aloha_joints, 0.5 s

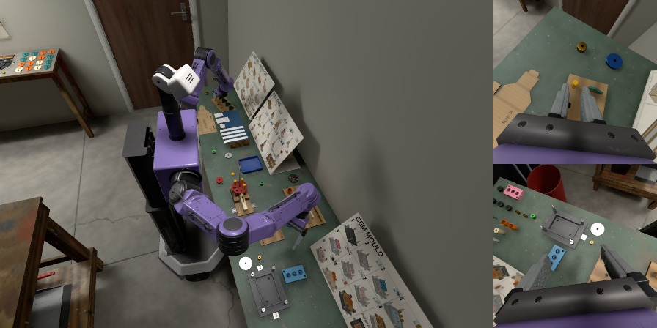R joints 131 55 43 98 -22 -141 41, 433 -407 205, -40 -39 -83, -70 72 0, 94. L joints 149 42 -42 97 -63 -45 -42, 257 725 74, -31 53 -79, 87 50 0, 24. Torso joints 729. Base. Camera 183 -779 1171, 13 62 -78, 99 -16 4
[2.594, 0.735, -0.741, 1.697, -1.098, -0.786, -0.731, 0.26, 2.288, 0.961, 0.746, 1.717, -0.391, -2.458, 0.721, 1.00, 0.729, 0.000, 0.000, 0.000]

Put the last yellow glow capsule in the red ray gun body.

[2.534, 0.796, -0.730, 1.634, -1.131, -0.749, -0.736, 0.26, 2.288, 0.962, 0.746, 1.717, -0.392, -2.458, 0.720, 1.00, 0.729, 0.000, 0.000, 0.000]
